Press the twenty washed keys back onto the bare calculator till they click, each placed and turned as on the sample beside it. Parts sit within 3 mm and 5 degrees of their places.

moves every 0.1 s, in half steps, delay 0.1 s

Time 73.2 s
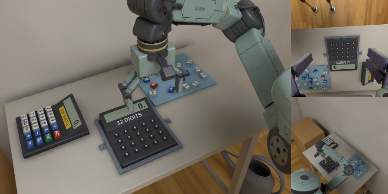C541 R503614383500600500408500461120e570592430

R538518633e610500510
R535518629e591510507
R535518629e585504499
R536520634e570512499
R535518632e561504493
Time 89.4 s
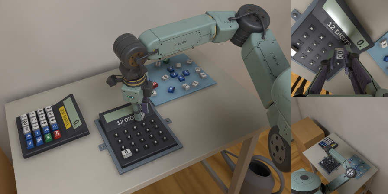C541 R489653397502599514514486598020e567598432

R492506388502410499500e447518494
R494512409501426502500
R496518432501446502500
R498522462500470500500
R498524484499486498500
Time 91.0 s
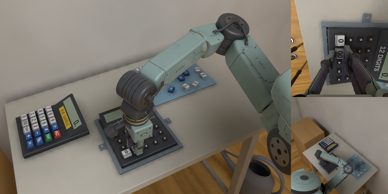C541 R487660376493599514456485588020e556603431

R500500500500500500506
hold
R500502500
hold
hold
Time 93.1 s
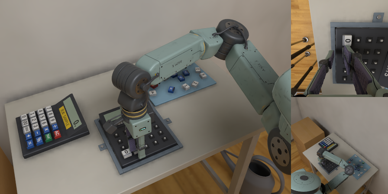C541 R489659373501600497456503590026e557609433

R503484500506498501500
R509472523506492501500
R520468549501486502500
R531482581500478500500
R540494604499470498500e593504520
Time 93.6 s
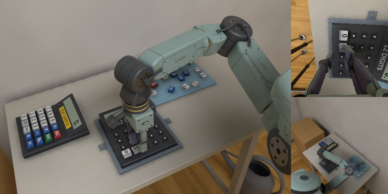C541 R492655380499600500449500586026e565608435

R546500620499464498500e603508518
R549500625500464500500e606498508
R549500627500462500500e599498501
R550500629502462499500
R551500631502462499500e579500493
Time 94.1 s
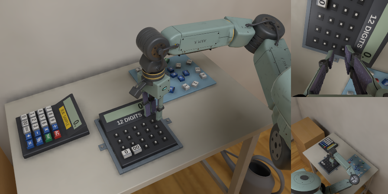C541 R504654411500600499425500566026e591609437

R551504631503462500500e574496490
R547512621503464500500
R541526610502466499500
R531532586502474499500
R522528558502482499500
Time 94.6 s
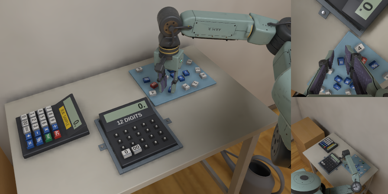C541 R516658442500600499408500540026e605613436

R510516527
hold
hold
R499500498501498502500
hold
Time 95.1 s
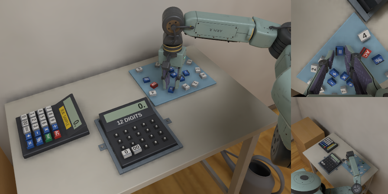C541 R518661448500600500406500535026e606615436

R500500500500500500500
R500502500
R500510500500498500500
R499518498500496500500
R499520498
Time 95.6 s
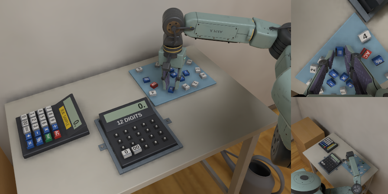C541 R518662448500600500406500533026e606616436

R499514498
R500508500
hold
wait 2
R500500500500500500490
hold
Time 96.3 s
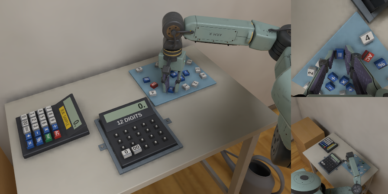C541 R518665447500600500406500533026e606617436

hold
hold
hold
hold
R500490500500500500494
R500474500
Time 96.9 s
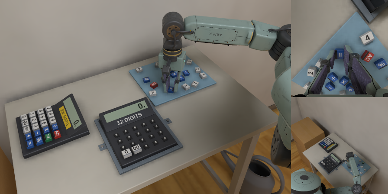C541 R518664447500600500406500533020e606616436

R498458487500504500500
R495446465500512500500
R491452435500524500500
R485474410500534500500
R482494388499542498500
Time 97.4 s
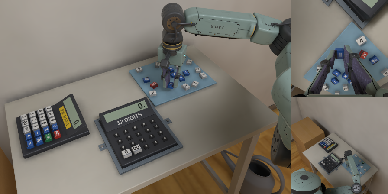C541 R516654438500600501410499544020e605609435

R482500378499544498500
R480500372498546501500
R480500372498548501500
R480502375498548501500
R482504385497544500500e443478499
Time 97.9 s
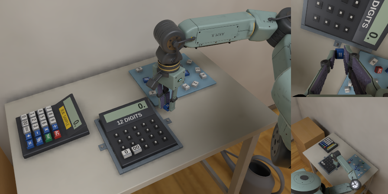C541 R511654407500600501435499576020e596598433

R486510404497536500500e443502506
R489518429498526501500e455508505
R493522459498516501500
R496524481
R499518496
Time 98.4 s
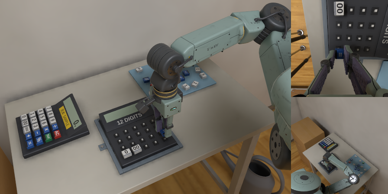C541 R509657388500600501456500590020e586598434

hold
hold
hold
R500506503
R500512503
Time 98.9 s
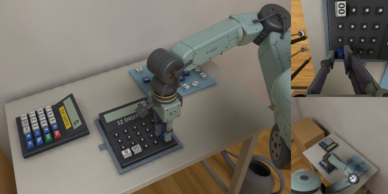C541 R509659388500600500456500590020e586599434

R500512503
hold
hold
R500500500
R500500500500500500510
R500500500500500500506
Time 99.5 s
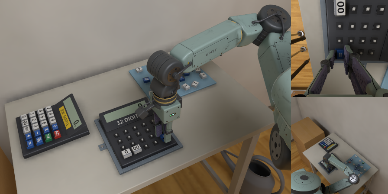C541 R509661388500600500456500590020e586600434

hold
hold
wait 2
R500488500497500500500
R500478497496500498500
R507480485495500496500
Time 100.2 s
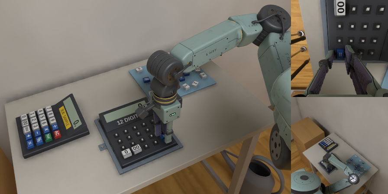C541 R509660388500600499456501590026e586600434

R511492475493500497500
R511504477
R506510488
R502516496
R502518499
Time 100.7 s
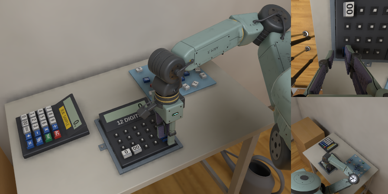C541 R510659384502600496456504590026e586600434

R502522499
R500526500
hold
hold
hold
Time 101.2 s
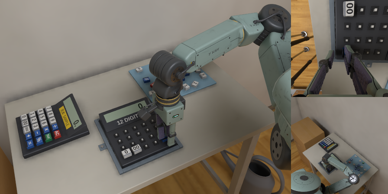C541 R510660384501600498456503590026e586599434

hold
R502504496499498498504
R503484500504498502500
R508472521504498502500
R515468546
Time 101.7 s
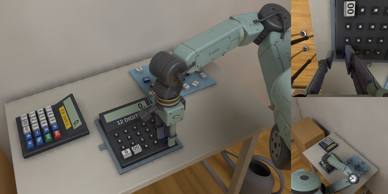C541 R511657385500600501455499589031e587598433

R522482573499496498500
R528494595500494500500
R533500609500492500500
R536500617500492500500
R536500617502492499500
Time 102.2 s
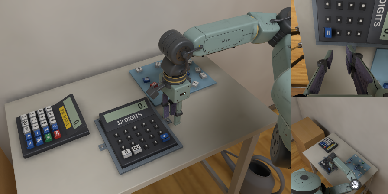C541 R518654406500600499451500587031e605605434

R536500617502494499500
R536500619502494499500
R534504618502492499500e541496486
R533514609502492499500e531488485
R532524600503494500500e523502491
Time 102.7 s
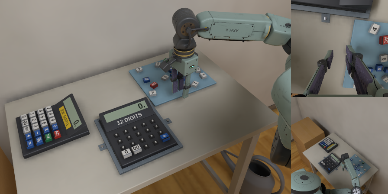C541 R527655436500600499445501584031e616608431

R523530577503496500500
R515526553503496500500
R506514525
hold
R498500501
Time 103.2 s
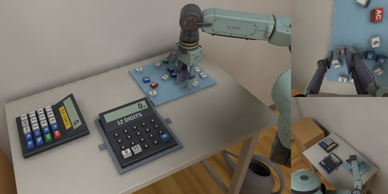C541 R531660451500600500443500582031e619611431

hold
R500502500
R499510498
R499518498
R500520500
R500514500
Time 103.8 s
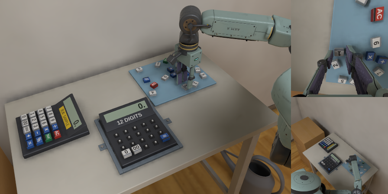C541 R531663451500600500443500582031e619612431

R502508499
hold
hold
hold
R500500500500500500489
hold
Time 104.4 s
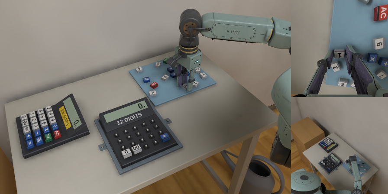C541 R531664451500600500443500582030e619613431

hold
hold
hold
hold
R500490500500500500494
R500474500
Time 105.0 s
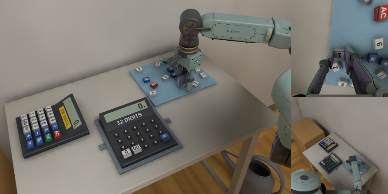C541 R531664451500600500443500582024e619613431

R493458490500494500500
R478446472500484500500
R457452447503470500500
R441474424504456502500
R431494407503448505500
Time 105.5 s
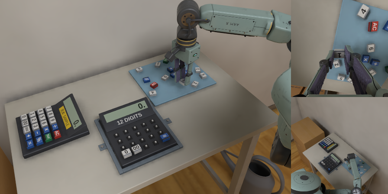C541 R525653443499600502431498572024e613607432

R425502401502444506500
R423502398501440504500
R420500395501438504500
R422500396502440506500
R422500396500440507500
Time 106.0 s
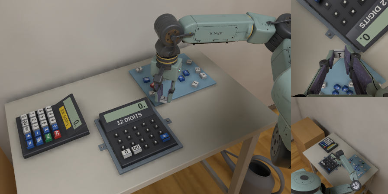C541 R504653414494600502403493523024e594608436

R422500396500440507500
R420500395497440507500
R423502398497440507500
R427506404497444507500
R440510422499456506500
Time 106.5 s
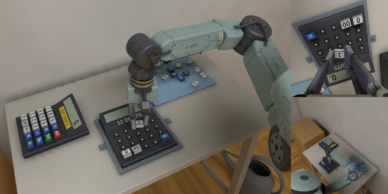C541 R486654390489599497404489475024e567609436

R455518444498468504500
R475522469500482503500
R489524488498492501500
R499518498
hold
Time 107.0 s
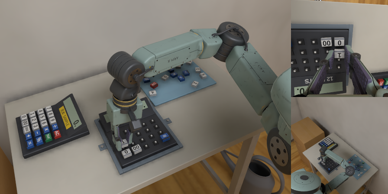C541 R478659380488599494411486456024e559612434

hold
R500500500
hold
R498504501
R498508504
R498508504
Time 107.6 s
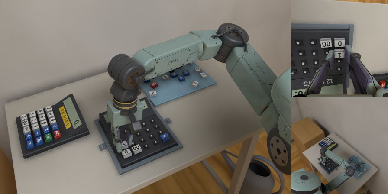C541 R477660380488599494411486456024e559613434

hold
hold
R500502500501500502510
R500502500501500502506
R500502500500500500500
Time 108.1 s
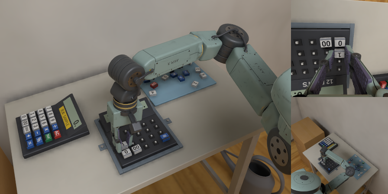C541 R477660380487599494411486456030e559613434

hold
hold
hold
R499488498504500492500
R500480500508500484500
R511484505511500477500
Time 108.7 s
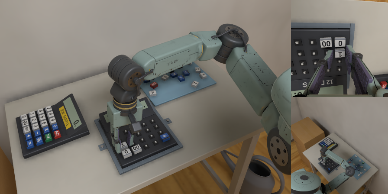C541 R477659380491599496411490456030e556610433

R524498513513500476500
R521506512509500481500
R511510505
R503514500
R503518500
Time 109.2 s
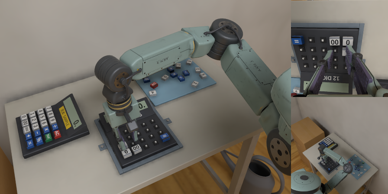C541 R481659382505600502411505456030e553607431

R501522502
R501526502
R503526500
hold
R504526502
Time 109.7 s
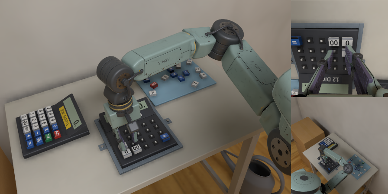C541 R481659382503600502410503456030e553608431

hold
R504522502502500496496
R504504502500500500500
R503486505498500504500
R507472524498510504500
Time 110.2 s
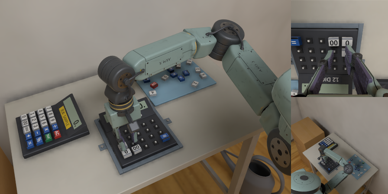C541 R481659382501600500410501456027e555608432

R514468547501524502500
R523482577502538499500
R528494602500550500500
R534500621500560500500
R535500625500562500500
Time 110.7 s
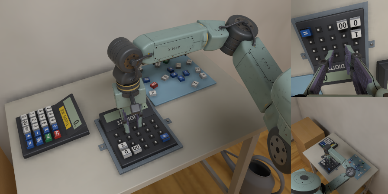C541 R486654400500600500401500484027e571606435

R536500627500562500500
R536500627500562500500
R536502627502562499500
R535502625502562499500
R534512618502558499500
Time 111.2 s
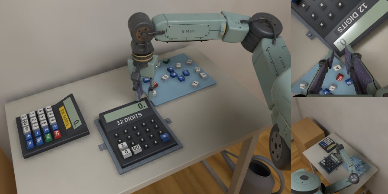C541 R495654433500600499408500539027e586606437

R532524607502554499500
R523532584502542499500
R514530554503526500500
R507518527503514500500
hold
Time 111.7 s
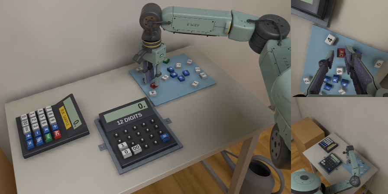C541 R502661455500600500429500571027e590609437

R500500500
hold
R500502500
R499510498500500500500
R499518498500502500500
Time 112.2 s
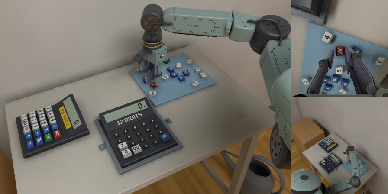C541 R502661455500600500430500571027e590609437

R499520498
R500516500
hold
hold
hold
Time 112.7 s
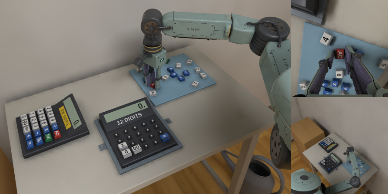C541 R502665455500600500430500572027e590611437

R500500500500500500490
hold
hold
hold
R500500500500500500494
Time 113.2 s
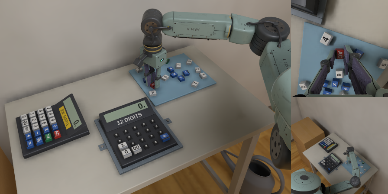C541 R502665455500600500430500572020e590611437

hold
R500492500
R500476500
R498458487500502500500
R497444465500506500500
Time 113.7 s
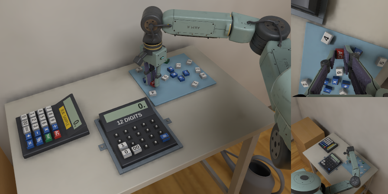C541 R501659453500600500431500573020e590608437

R497450433500512500500
R497472406500518500500e504482495
R494492384498522501500e502486496
R493500375497522500500
R493502375497522500500
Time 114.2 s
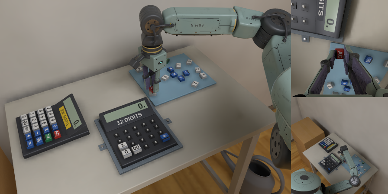C541 R500653430500600501443499582020e590602435

R493508380497522500500
R496514397498520501500
R497520426498514501500
R496524456
R497524482
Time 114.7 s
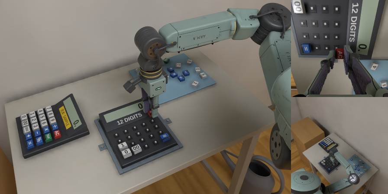C541 R499657407499600501455499589020e586599434

R500518497499502498500
R500510500
R498502501500500500500
hold
hold
hold
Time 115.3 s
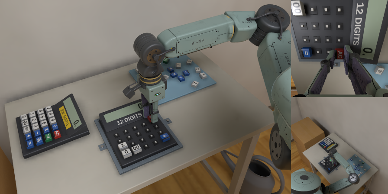C541 R499659407500600500455500589020e585600434

R502506499
R503512498
hold
R500504500
hold
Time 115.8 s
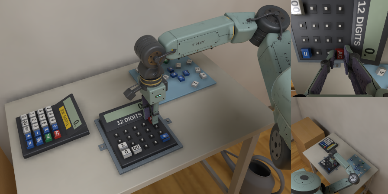C541 R499661407500600500455500589020e585600435

hold
R500500500500500500510
R500500500500500500506
hold
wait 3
R500488500499500498500
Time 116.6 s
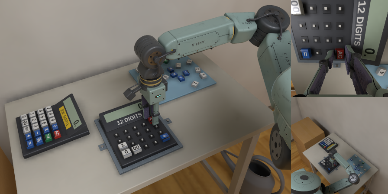C541 R499661407500600500455500589026e585600435

R502476499496500498500
R507480485493500497500
R511494475493500497500
R511504477
R505508489
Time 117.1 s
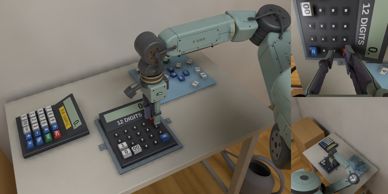C541 R501658403502600496455504589026e586600434

R503514498499500498500
R502520499
R502522499
R502528499
hold
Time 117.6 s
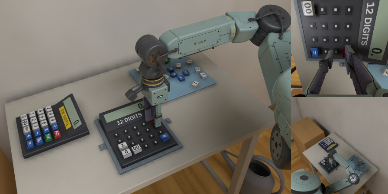C541 R501659403501600497455503589026e586600435

hold
R502504499500500500504
R504486502504502502500
R515472521504512502500
R532468541503524500500
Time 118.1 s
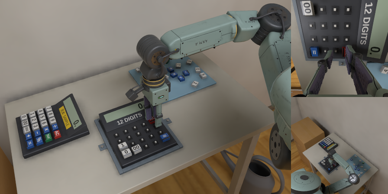C541 R502657404500600500458500591031e588598434

R551480569500538500500
R566494590499548498500
R577500605499558498500
R579500608500562500500
R583500610500564500500
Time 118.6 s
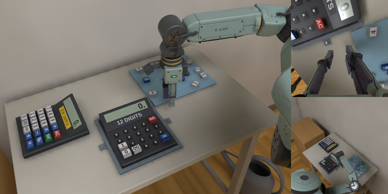C541 R519654427500600500501500600031e610597430

R582502609500560500500
R578514604502558499500
R570524595502554499500
R553528571502540499500
R536526548502526499500
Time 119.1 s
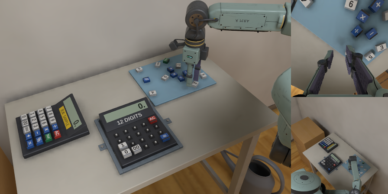C541 R538658452500600500548501588031e624599424

R516518523502514499500
hold
R498500501
hold
R500502500
R500510497
